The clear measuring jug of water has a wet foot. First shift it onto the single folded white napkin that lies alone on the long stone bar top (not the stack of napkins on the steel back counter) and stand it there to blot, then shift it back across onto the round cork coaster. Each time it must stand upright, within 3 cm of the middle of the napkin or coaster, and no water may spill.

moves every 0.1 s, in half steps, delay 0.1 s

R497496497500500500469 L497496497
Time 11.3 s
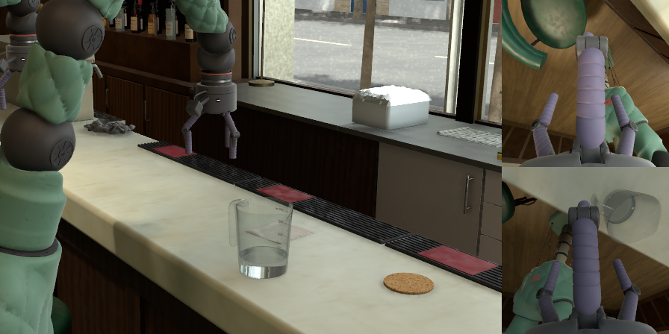C514 R483594641500600500599500511102e453486572 L375579683500600500599500511102e332499608

R496504499496502494500
R497514503490504486500
R495528509485508477500
R495536513480510469500
R492542516477512466500
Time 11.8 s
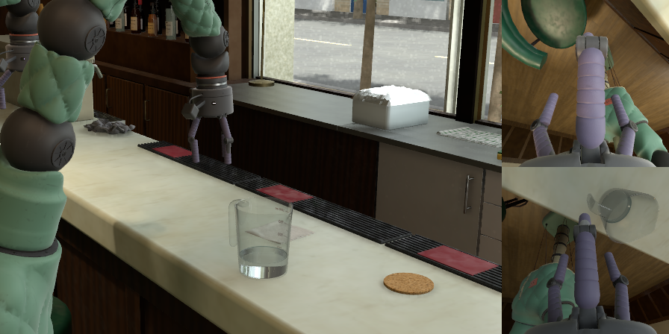C514 R482597642508600494599493509071e454487575 L375579683500600500599500511102e332499608

R492544516475512463500
R492544514476512461500
R494544515474512460500
R494544515474512460500
R492544516474512460500
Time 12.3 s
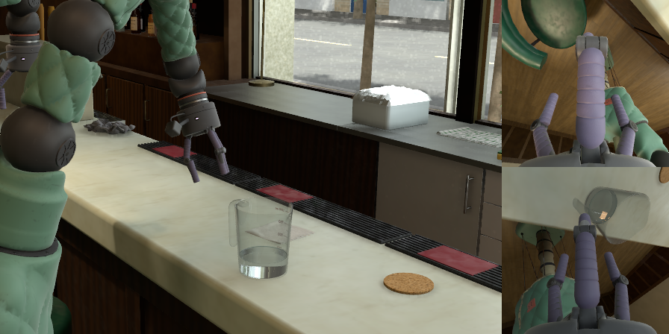C514 R482607645532591474595468504071e454495590 L375579683500600500599500511102e332499608

R492544516476512461500
R492544516476512461500
R492542514474512460500
R492542514474512460500
R491542514474512460500
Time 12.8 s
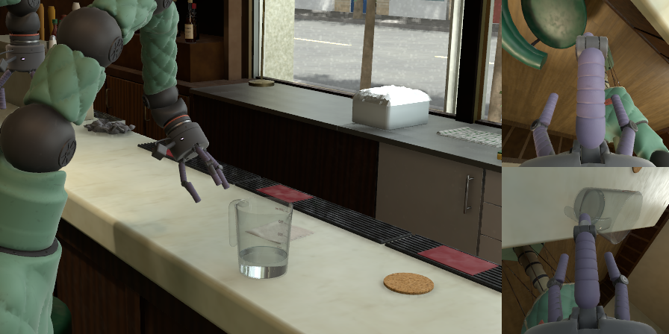C514 R481616649552573455583444504071e452509611 L375579683500600500599500511102e332499608

R490542515474512460500
R491542514475512463500
R492540514477512464500
R493534512480510469500
R492526510482508474500
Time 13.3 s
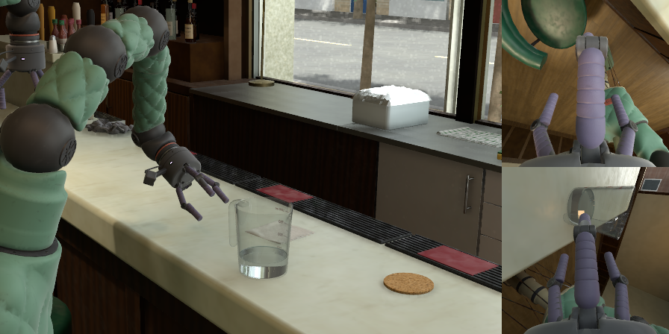C514 R479626653563548439566425509071e447530628 L375579683500600500599500511102e332499608

R494516504487506482500
hold
hold
R497498497
hold
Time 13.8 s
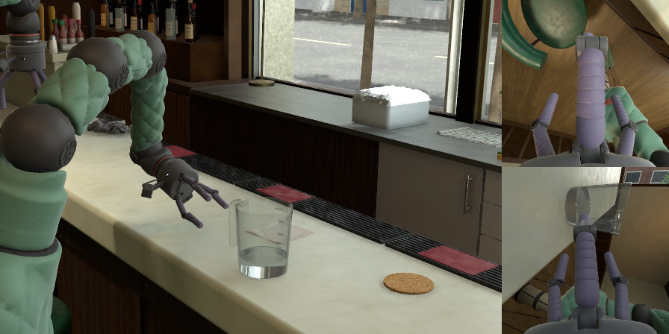C514 R479629654565537434558420512071e445542634 L375579683500600500599500511102e332499608

hold
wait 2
R497494497
R498492495
hold
R498494495
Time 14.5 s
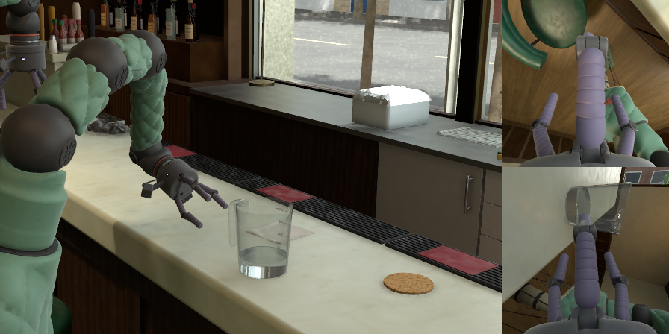C514 R478629654565537434558420512071e445542634 L375579683500600500599500511102e332499608

hold
R497496497
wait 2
R511500487501502498500
R528506476501506498500
R542514462500508500500
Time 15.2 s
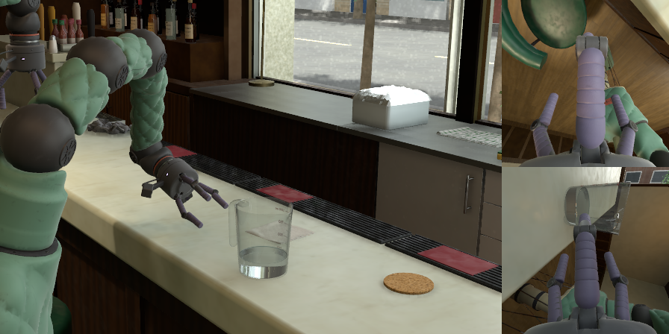C514 R479629653565537434558420512071e445541634 L375579683500600500599500511102e332499608

R549518456
R545520453
R542520452
R533516457
R526512465
